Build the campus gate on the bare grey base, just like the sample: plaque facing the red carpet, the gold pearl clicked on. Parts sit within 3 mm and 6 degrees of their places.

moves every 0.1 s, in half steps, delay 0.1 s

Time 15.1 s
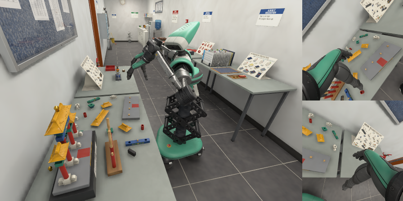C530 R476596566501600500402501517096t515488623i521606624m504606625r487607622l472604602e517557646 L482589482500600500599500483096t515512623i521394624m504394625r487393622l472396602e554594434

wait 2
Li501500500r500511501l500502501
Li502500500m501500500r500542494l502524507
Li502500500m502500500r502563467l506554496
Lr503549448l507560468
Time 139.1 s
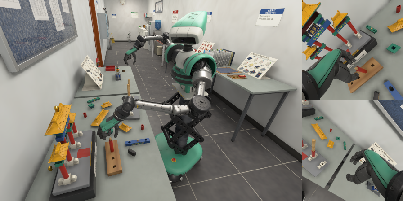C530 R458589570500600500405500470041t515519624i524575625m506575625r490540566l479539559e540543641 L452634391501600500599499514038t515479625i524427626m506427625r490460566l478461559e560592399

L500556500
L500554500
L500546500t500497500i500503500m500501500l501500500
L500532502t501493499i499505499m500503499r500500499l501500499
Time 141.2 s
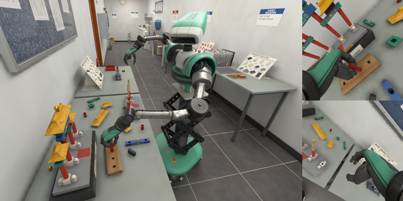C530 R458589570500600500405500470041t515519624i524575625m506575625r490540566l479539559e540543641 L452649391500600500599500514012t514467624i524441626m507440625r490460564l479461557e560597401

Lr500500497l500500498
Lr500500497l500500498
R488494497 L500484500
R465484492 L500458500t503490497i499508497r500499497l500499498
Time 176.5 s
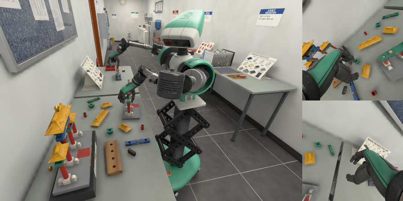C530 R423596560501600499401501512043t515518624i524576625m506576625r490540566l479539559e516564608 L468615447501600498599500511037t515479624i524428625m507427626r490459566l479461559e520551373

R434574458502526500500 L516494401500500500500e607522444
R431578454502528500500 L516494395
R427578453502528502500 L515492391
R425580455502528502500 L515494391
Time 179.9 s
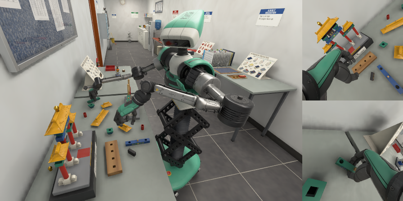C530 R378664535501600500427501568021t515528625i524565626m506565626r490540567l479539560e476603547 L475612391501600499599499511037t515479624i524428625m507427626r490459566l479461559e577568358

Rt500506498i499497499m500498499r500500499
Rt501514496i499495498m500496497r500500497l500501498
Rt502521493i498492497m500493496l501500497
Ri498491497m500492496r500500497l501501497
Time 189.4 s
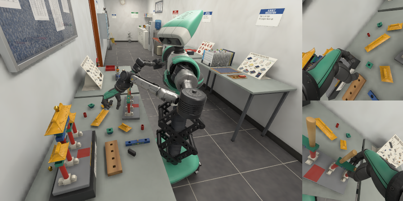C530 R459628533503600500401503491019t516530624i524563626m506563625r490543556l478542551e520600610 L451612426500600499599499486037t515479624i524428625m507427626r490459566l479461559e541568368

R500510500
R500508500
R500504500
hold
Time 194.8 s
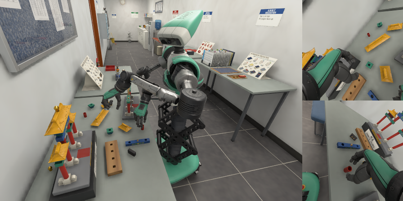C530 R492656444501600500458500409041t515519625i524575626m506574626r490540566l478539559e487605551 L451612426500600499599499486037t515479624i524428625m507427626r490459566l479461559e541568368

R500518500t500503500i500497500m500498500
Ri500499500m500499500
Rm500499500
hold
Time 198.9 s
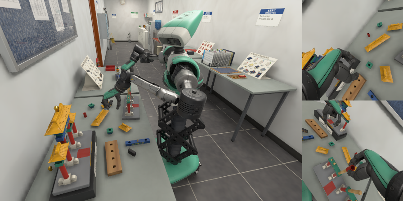C530 R462598497501600498419499442013t516532625i524559626m507561625r490543556l478542551e490581592 L451612426500600499599499486037t515479624i524428625m507427626r490459566l479461559e541568368

R502502500
R502508500498500502500
R502512502
R500512502498500502500
R500510500
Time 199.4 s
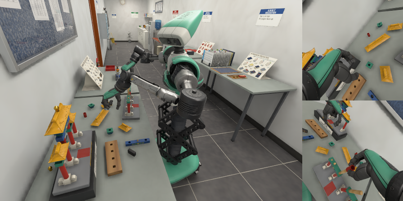C530 R463600497500600497419498442013t516532625i524559626m507561625r490543556l478542551e490582593 L450612426500600499599499486037t515479624i524428625m507427626r490459566l479461559e541568368

R500510500
R500508500
hold
hold
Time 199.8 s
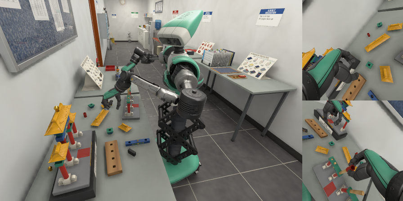C530 R463602497500600497419498442013t516532625i524559626m507561625r490543556l478542551e491583593 L450612426500600499599499486037t515479624i524428625m507427626r490459566l479461559e541568368

hold
R500516500
R500532500498500498500
R502540500
R500540502e513512510
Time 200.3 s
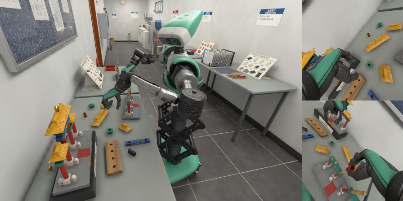C530 R463605497500600496419498442013t516532625i524559626m507561625r490543556l478542551e492585594 L451612426500600499599499486037t515479624i524428625m507427626r490459566l479461559e541568368

R500540500
R500540500
R502540500
R502538500
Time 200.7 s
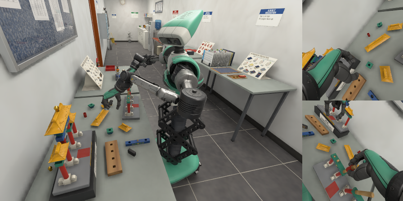C530 R463613497501600496419498442013t516532625i524559626m507561625r490543556l478542551e494588595 L451612426500600499599499486037t515479624i524428625m507427626r490459566l479461559e541568368

R500536500
R500530500
R500522500
R500514500
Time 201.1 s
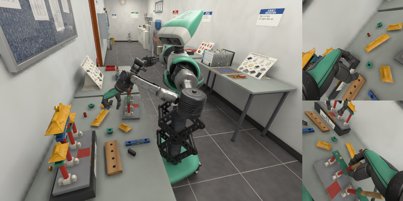C530 R463621497501600496419498442013t516532625i524559626m507561625r490543556l478542551e496591596 L450612426500600499599499486037t515479624i524428625m507427626r490459566l479461559e541568368

hold
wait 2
Rt500506499i500497499m500497499
Rt499500500i500499500m500499500
Rt500499500i500501500m500501500
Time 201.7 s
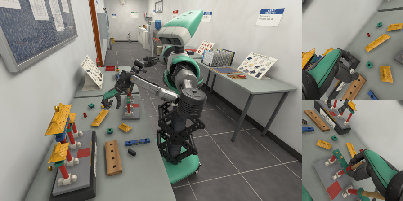C530 R463622497501600496419498442014t516531625i524559626m507561625r490543556l478542551e497592596 L451612426500600499599499486037t515479624i524428625m507427626r490459566l479461559e541568368

Rt500499500i499502500m500502500
Rt500499500i499503500m500503500
Rt500498500i500503500m500503500
Rt500495500i500507500m500505500r500499504l501498502
Rt500497500m500503500l501498503
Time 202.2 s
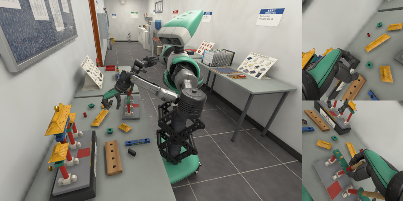C530 R463623497501600496419498442019t515529625i523562626m507564625r490543556l478542551e497592596 L450612426500600499599499486037t515479624i524428625m507427626r490459566l479461559e541568368

Ri500504499r500497504l500498506
Ri500501499r500499505
Rr500499505
Rr500501503l501500502
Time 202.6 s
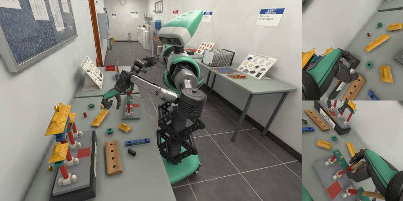C530 R463623497501600496419498442027t515526625i523568625m507567625r490540562l478539557e497592596 L451612426500600499599499486037t515479624i524428625m507427626r490459566l479461559e541568368

R500486500t500496499i500504500m500504500r500500502l501500502 L489504509t500502500i500498500m500498500
R500460500r500500502 L469512523
R500438500t500497500 L445524538
R500430500 L428532550
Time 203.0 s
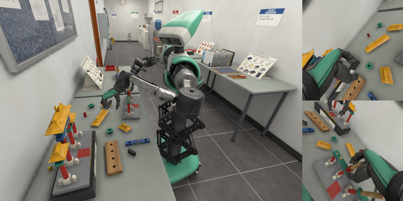C530 R463621497500600496419498442031t515524624i523570625m507570625r490540565l479539559e496591596 L449612427500600499599499486039t515480624i524427625m507426626r490459566l479461559e537567368

R500430502e481464494 L419536559
R500430504 L414536562
R498436516 L414536562
R496450536500504500500 L414536562500502502500e403490553
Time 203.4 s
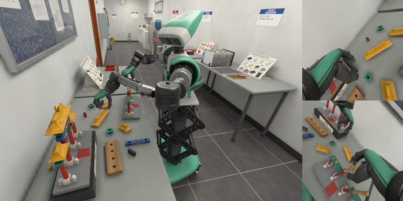C530 R463605497500600496419498442034t515522625i524572625m507571625r490540566l479539559e492584595 L432620439501600499599499486040t515481624i524426625m507425626r490459566l479461559e516562374

R492468566502512500500 L414538562e408494560
R491486592502520500500 L412536562e414500566
R489498609502524498500 L412536564e419510573
R488506615502526498500 L412534564e426514578
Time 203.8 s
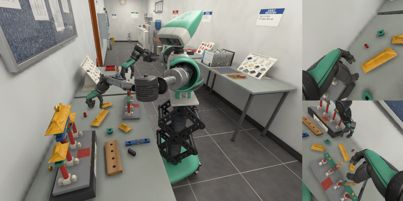C530 R461598509500600497415498448034t515522625i524572625m507571625r490540566l479539559e498580602 L415628452502600499599498485040t515481624i524426625m507425626r490459566l479461559e496561387

R488512615502526498500 L414538562e432520585
R488514615502526500500 L412538560e439526589
R486512615502524500500 L415540558e447530594
R487512613502524498500 L421542555e454534597
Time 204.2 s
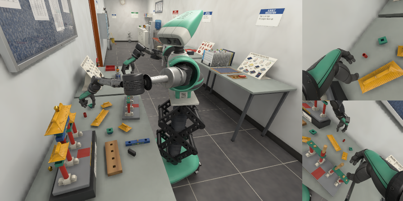C530 R459600533500600497406499465034t515522625i524572625m507571625r490540566l479539559e517577617 L397635465502600499599498484040t515481624i524426625m507425626r490459566l479461559e482565404

R487512613502526498500 L434546547
R489514613502526498500 L450548534
R489516609502524498500 L467546520
R490522600502522498500 L483538510502502504500
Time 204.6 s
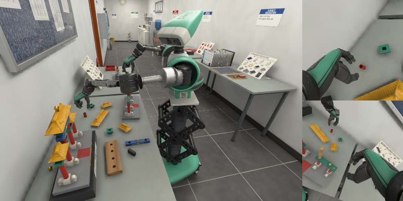C530 R457603556500600499402500482034t515522625i524572625m507571625r490540566l479539559e537569624 L384645475502600499599498484040t515481624i524426625m507425626r490459566l479461559e475573423

R493534576502518500500 L494526503
R494542550502512500500 L498514498500500502500
R497538524
R499520510
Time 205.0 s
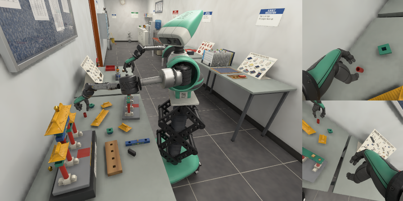C530 R455608572501600499400501493034t515522625i524572625m507571625r490540566l479539559e548564625 L382651477500600499599500484040t515481624i524426625m507425626r490459566l479461559e474577427

hold
hold
hold
L500516500
L500532500
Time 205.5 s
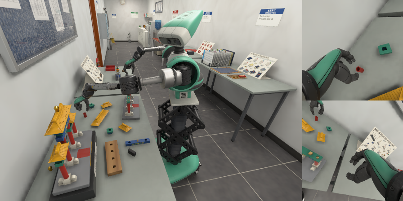C530 R455612574501600500400501495034t515522625i524572625m507571625r490540566l479539559e549563625 L382651476500600499599500484040t515481624i524426625m507425626r490459566l479461559e474577427

L500540500
L500534500t500497500i500503500m500504499
L500528500i500501500m500502499
L500518500t501492499i500503500m500504499r500500498l500500498
